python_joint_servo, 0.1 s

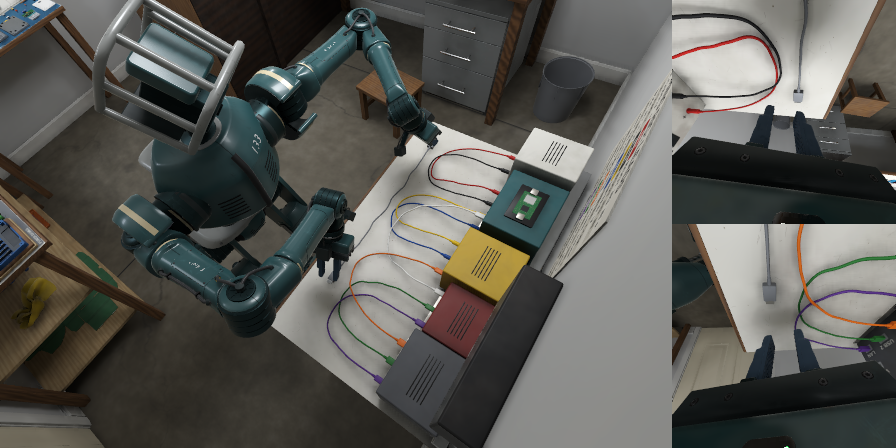R joints 101 2 -108 108 -86 98 -2, 333 -33 88, 13 -45 -89, 96 28 0, 28. L joints 105 90 -113 129 -121 95 -64, 339 458 99, 13 45 -88, -97 24 -2, 28. Torso joints 344. Base. Camera 672 -232 982, -39 31 -86, 80 58 -15
right.servo_j([1.760, 0.032, -1.878, 1.892, -1.493, 1.712, -0.037])
right.gripper.move(0.028)
left.servo_j([1.828, 1.570, -1.965, 2.260, -2.106, 1.667, -1.111])
left.gripper.move(0.028)
torso.move(0.344)
base.move(0.000, 0.000, 0.000)

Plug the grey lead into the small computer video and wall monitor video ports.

right.servo_j([1.716, -0.026, -1.887, 1.827, -1.466, 1.709, 0.075])
left.servo_j([1.777, 1.633, -1.981, 2.188, -2.147, 1.615, -1.098])
